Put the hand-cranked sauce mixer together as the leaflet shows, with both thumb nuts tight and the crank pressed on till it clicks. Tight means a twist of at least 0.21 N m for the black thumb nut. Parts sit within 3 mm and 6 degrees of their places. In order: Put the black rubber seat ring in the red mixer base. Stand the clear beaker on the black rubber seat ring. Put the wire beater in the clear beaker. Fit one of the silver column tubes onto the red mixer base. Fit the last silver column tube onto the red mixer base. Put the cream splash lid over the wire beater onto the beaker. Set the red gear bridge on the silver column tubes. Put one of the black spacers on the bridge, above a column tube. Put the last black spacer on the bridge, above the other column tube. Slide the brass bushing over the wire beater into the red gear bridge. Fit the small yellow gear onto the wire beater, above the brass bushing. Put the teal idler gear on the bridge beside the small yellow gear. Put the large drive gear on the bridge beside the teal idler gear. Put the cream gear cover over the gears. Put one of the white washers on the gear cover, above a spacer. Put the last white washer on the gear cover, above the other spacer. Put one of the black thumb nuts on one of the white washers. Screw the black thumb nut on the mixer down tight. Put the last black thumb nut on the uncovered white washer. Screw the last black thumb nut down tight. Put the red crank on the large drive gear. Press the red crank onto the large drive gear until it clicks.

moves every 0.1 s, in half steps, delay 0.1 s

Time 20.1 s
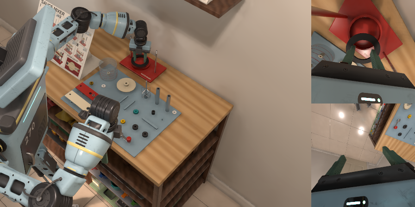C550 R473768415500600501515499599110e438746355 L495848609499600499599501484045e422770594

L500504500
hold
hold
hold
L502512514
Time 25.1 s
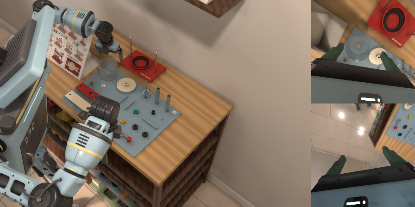C550 R473769415499600501515499599110e438747355 L455830594508597523595500468110e377768603

L489514495
hold
L500502500
hold
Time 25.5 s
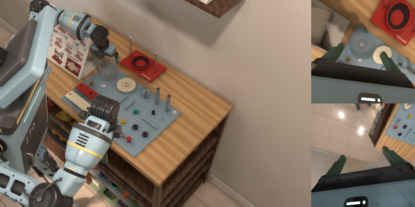C550 R473768415500600501515499599110e438747355 L452832592508597525594501466110e374768603

hold
hold
L501520506
L502540512
L501544508
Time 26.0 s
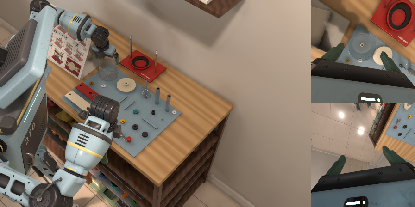C550 R473768415500600501515499599110e438747355 L452837594508597525594501466110e375767603

L502540502
L500538500
L500536500e508506501
L500526500
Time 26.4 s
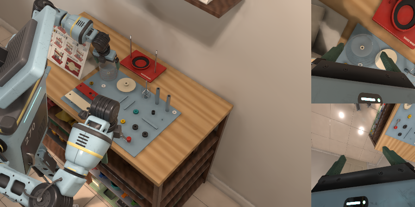C550 R473768415500600501515499599110e438747355 L452844594508597525594501466110e377767603

L500514500
L500506500
hold
hold
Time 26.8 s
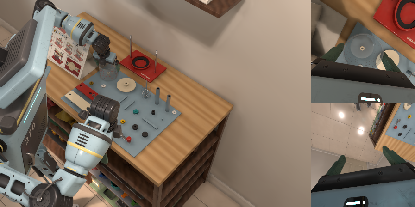C550 R473768415500600501515499599110e438747355 L452847594508597525594501466110e378768603

L500500500500500500480
hold
hold
hold
hold
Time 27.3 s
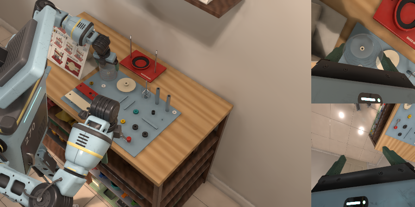C550 R473768415500600501515499599110e438747355 L452847594508597525594501466099e378768603

hold
L498480500
L502460502500498500500
L528444512500490500500
L554440527500482500500
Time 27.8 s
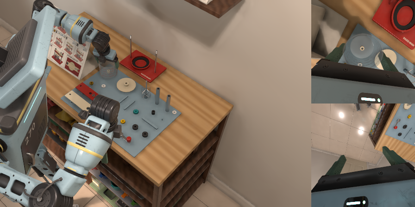C550 R473768415500600501515499599110e438747355 L453841595508597525595501467099e377767603

L576454538500478500500
L585474545500476500500
L589488548500476500500
L589494548502476498500
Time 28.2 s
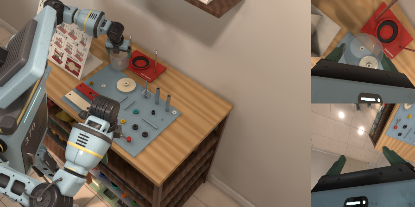C550 R473768415500600501515499599110e438747355 L470833603503597525599501484099e390767603

L591500548502476498500
L589506546502476500500
L574514538502478500500
L557516531502482498500e571498474
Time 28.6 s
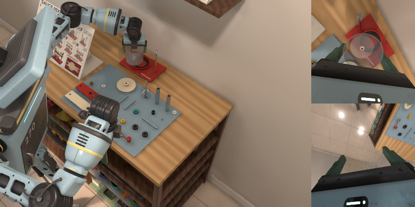C550 R473768415500600501515499599110e438747355 L489834613498597525600501503099e411767599

L533516520502488498500
L515510510502494500500
L503508504
hold
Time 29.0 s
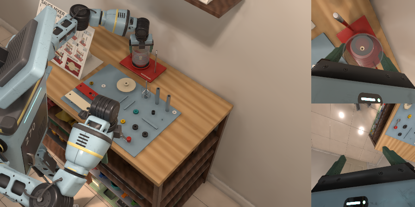C550 R473768415500600501515499599110e438747355 L495837617496596526599501511099e422767595

hold
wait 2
L501512504
L501522508500500498500
L499522508
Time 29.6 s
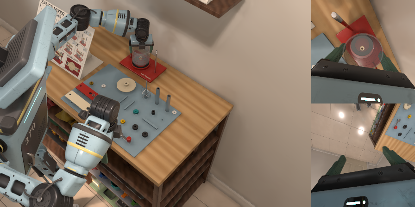C550 R473768415500600501515499599110e438747355 L495839617496596526599501510099e423768594

L499514504
L500510500
L500508498
L500508498
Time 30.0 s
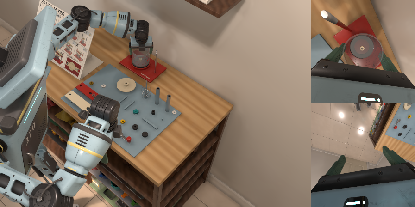C550 R473768415500600501515499599110e438747355 L495842618497597526599500510099e423768594

L500508500
hold
hold
hold
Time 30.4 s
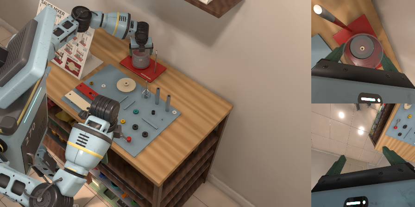C550 R473768415500600501515499599110e438747355 L495844618497597526599500510099e423769594

L500502500
L500506500
hold
hold
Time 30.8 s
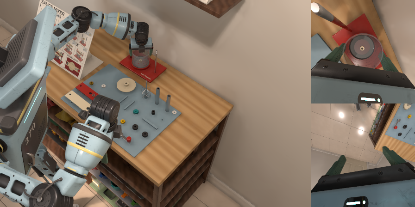C550 R473768415500600501515499599110e438747355 L495844618497597526599500510099e424769594

L500502500500500500511
hold
L500500500
hold
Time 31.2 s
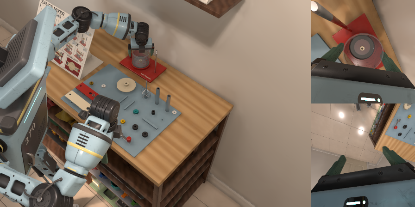C550 R473768415499600501515499599110e438747355 L495845618497596526599500510110e424769594

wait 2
L500482500
L500464500
L500446500
L501436494500502500460
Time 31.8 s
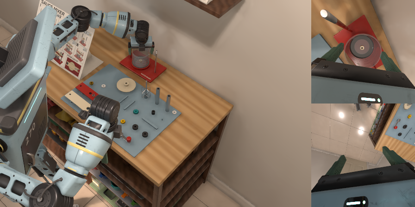C550 R473768415499600501515499599110e438747355 L495841618497596526599500510110e423768594

L504430469500512500460
L508432438500524500460
L512448414500530502460
L514468397500530502460
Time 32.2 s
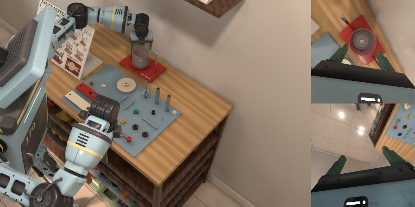C550 R473768415499600501515499599110e438747355 L496826611500597526600500501078e419765596

L515480391500530500462e511488494
L514488393500532500500
L515490391500532500500
L515492391498530500500
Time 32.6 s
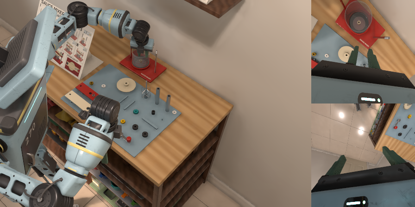C550 R473768415499600501515499599110e438747355 L499820588506596526597500477026e422763595

L515494391498532500500
L514498393500532502500
L512506410500528500500
L509512432498524500500e526494482
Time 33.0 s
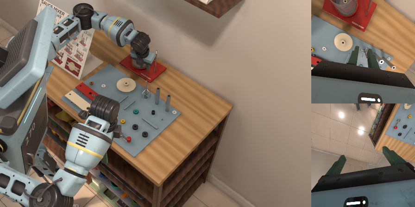C550 R473768415500600501515499599110e438747355 L503819564512596524589501454026e430762590

L505514461498516500500
L504512481500508500500
L499510494500504500500
hold
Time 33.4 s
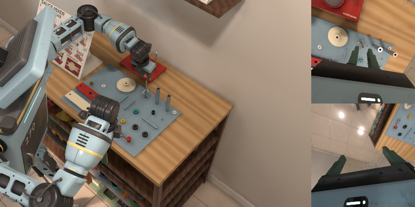C550 R473768415500600501515499599110e438747355 L504822554514596522582501443026e434762587

hold
hold
hold
L505520505
L508540511
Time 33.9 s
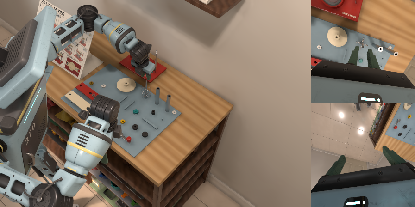C550 R473768415500600501515499599110e438747355 L504822554515597522582500443026e434762588

L503544508
L500538502
L500536500
L500534500
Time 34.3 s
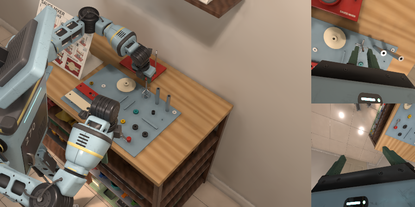C550 R473768415500600501515499599110e438747355 L505832555515597522582500443026e435765587

L500524500
L500514500
L500506500
hold
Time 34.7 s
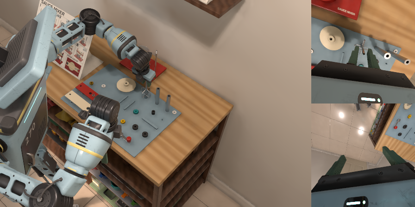C550 R473768415500600501515499599110e438747355 L505837555515597522582500443026e435766587

hold
L500500500500500500474
hold
hold
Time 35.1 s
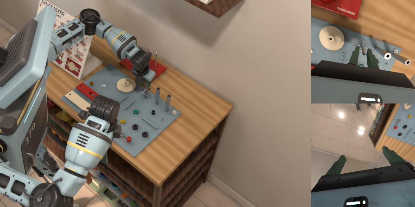C550 R473768415500600501515499599110e438747355 L505837555515597522582500443016e435766587

hold
hold
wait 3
L500460500
L501422504500498500500
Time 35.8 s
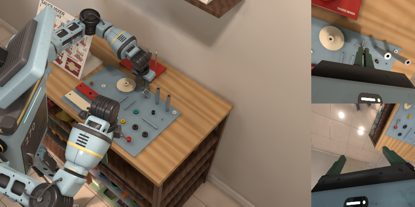C550 R473768415499600501515499599110e438747355 L505836555515597522582500443006e435766587

L495412523500494500500
L492420545500488502500e476474515
L489430568500484502500e470478518
L489444580500482500500
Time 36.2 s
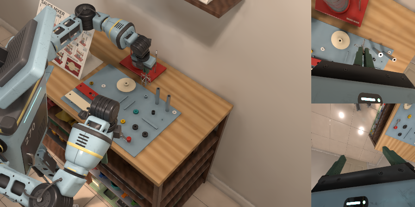C550 R473768415500600501515499599110e438747355 L504817562513597522585500448006e431762589

L488454588500482500500
L486458591500482500500
L486462593500482500500
L486466593502482500500
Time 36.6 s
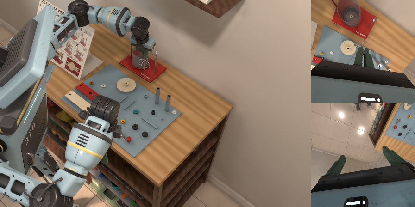C550 R473768415499600501515499599110e438747355 L501807582510597523592500460006e424760594

L485476595502482500500
L485488597500482500500
L485506597500480500500
L486522593502480500500
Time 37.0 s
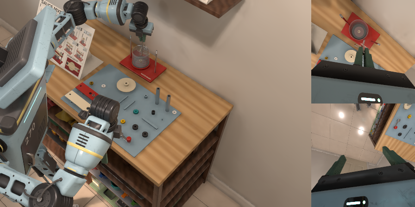C550 R473768415500600501515499599110e438747355 L498803603506597524596500474006e418761596

L490546572502484500500
L494566545500488500500
L497572521
L499562506e496504501
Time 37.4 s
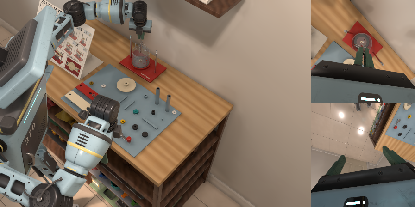C550 R473768415500600501515499599110e438747355 L496816617503597525599501485006e417764597

L500542500
L502522498
L500512498
hold
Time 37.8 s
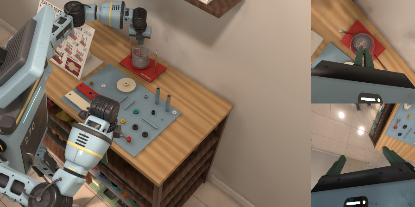C550 R473768415499600501515499599110e438747355 L495823617503597526599501484006e417764597

hold
hold
hold
L501516504
L501530508
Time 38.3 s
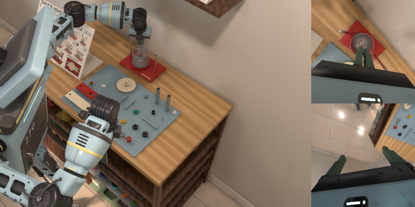C550 R473768415500600501515499599110e438747355 L496823617504597525599500484006e417764597

L501526508
L501516504
L500510500
L498508500
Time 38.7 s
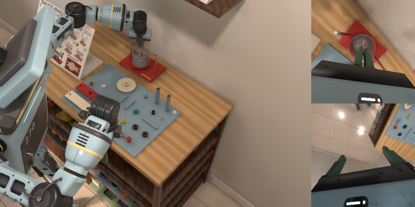C550 R473768415500600501515499599110e438747355 L496828618503597525599501484006e417765597

L498508500
L500510500
hold
hold
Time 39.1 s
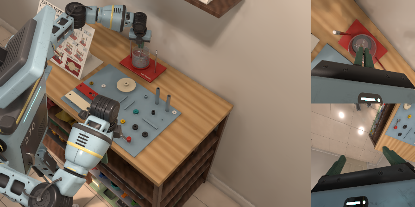C550 R473768415500600501515499599110e438747355 L496830618503597525599501484006e418765597

hold
L500506500
L500514500
L500514500
L500510500
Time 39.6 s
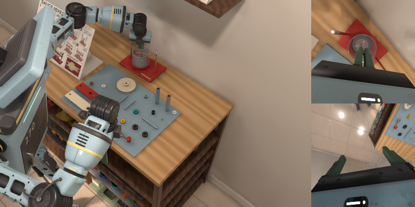C550 R473768415500600501515499599110e438747355 L496832618504597525599501484006e418766597

hold
hold
hold
L500502500500500500520
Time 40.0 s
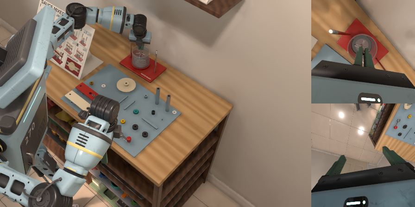C550 R473768415500600501515499599110e438747355 L496833618503597526599501484006e418766597

hold
hold
hold
hold
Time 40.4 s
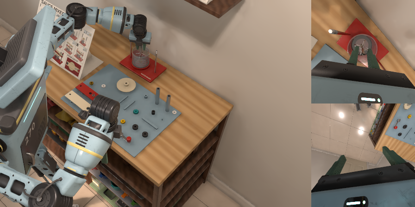C550 R473768415500600501515499599110e438747355 L496833618503597526599501484026e418766597

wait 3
L500482500
L500464500
L498448500
L501440496500500500510
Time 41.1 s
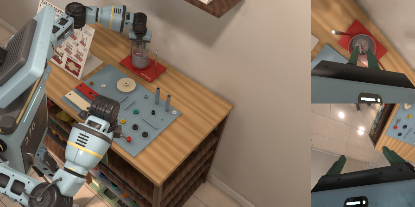C550 R473768415500600501515499599110e438747355 L496829618504597526599501484026e417765597

L512438466502506500500
L521444433502514500500
L528466411502518500500
L533488401502518500500e532488486
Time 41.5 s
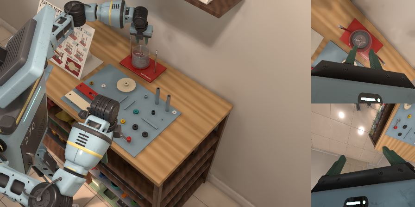C550 R473768415500600501515499599110e438747355 L498816611505596526598500479036e418763597

L534504396502518502500
L534510396502516500500
L532514397502516500500
L532512395500516500500
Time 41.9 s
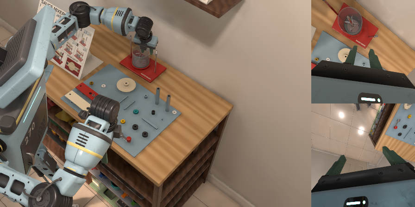C550 R473768415499600501515499599110e438747355 L506816586509596527594501465036e428762591

L532512395500516500500e550492467
L532514397502516500500
L534514396502518498500
L533518401502518498500
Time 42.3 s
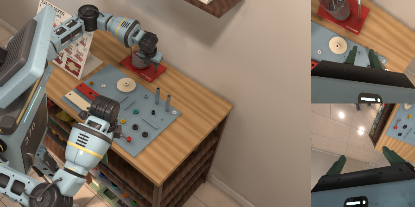C550 R473768415499600501515499599110e438747355 L512819565512595527589501455036e437761585

L527524418500516500500
L520526437500512500500
L511522462500508498500
L506516483500504498500
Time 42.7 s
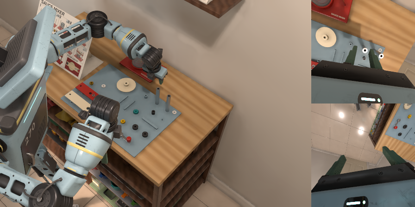C550 R473768415500600501515499599110e438747355 L519824546516595526583501444036e447763576

L501510496500502500500
hold
hold
hold
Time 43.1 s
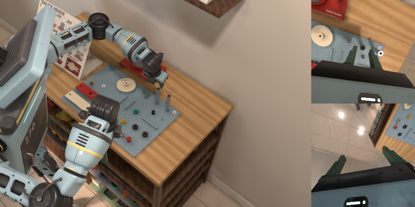C550 R473768415500600501515499599110e438747355 L519826544517595526582501443036e447763575

hold
L505520505e502500498
L508538511
L505542509
L502536502
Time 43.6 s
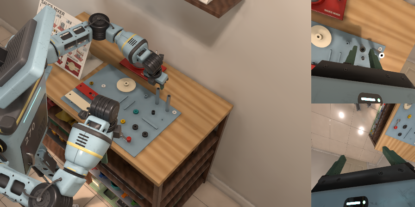C550 R473768415500600501515499599110e438747355 L520830546517595526582501443036e448764575

L500534500
L500532500
L500524500
L500514500
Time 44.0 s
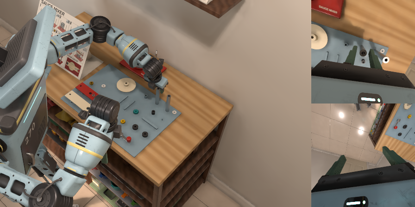C550 R473768415500600501515499599110e438747355 L520839546517595526582501443036e449768574

L500506500
hold
hold
L500500500500500500475
